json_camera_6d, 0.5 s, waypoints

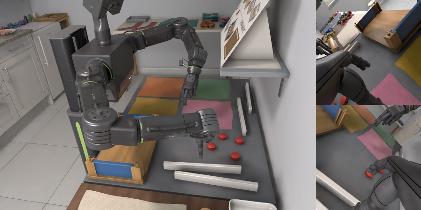R 152 150 881, 7 85 52, 15 -53 84, 74, tips 13 -3 104, 19 82 106, 5 85 105, -8 34 56, -18 33 50. L 136 -32 1161, 4 83 56, 41 -52 75, 77, tips 12 6 104, 20 -83 106, 6 -85 105, -8 -34 56, -18 -33 50. Base. Camera 713, -7 -85 -52
{"right": {"position": [0.152, 0.150, 0.881], "rotation": [-0.986, -0.019, 0.166, 0.151, -0.527, 0.836], "gripper": 0.074, "thumb": [0.013, -0.003, 0.104], "index": [0.019, 0.082, 0.106], "middle": [0.005, 0.085, 0.105], "ring": [-0.008, 0.034, 0.056], "little": [-0.018, 0.033, 0.050]}, "left": {"position": [0.136, -0.032, 1.161], "rotation": [-0.913, -0.200, 0.356, 0.407, -0.521, 0.751], "gripper": 0.077, "thumb": [0.012, 0.006, 0.104], "index": [0.020, -0.083, 0.106], "middle": [0.006, -0.085, 0.105], "ring": [-0.008, -0.034, 0.056], "little": [-0.018, -0.033, 0.050]}, "base": [0.000, 0.000, 0.000]}

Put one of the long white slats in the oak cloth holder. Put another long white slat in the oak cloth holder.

{"right": {"position": [0.154, 0.159, 0.887], "rotation": [-0.986, -0.018, 0.166, 0.150, -0.527, 0.837], "gripper": 0.035, "thumb": [0.013, 0.017, 0.104], "index": [0.019, 0.062, 0.106], "middle": [0.005, 0.062, 0.105], "ring": [-0.008, 0.034, 0.056], "little": [-0.018, 0.033, 0.050]}, "left": {"position": [0.171, -0.029, 1.169], "rotation": [-0.994, -0.024, 0.106, 0.102, -0.543, 0.833], "gripper": 0.036, "thumb": [0.012, -0.017, 0.105], "index": [0.020, -0.063, 0.105], "middle": [0.005, -0.061, 0.105], "ring": [-0.008, -0.034, 0.056], "little": [-0.018, -0.033, 0.050]}, "base": [0.000, 0.000, 0.000]}
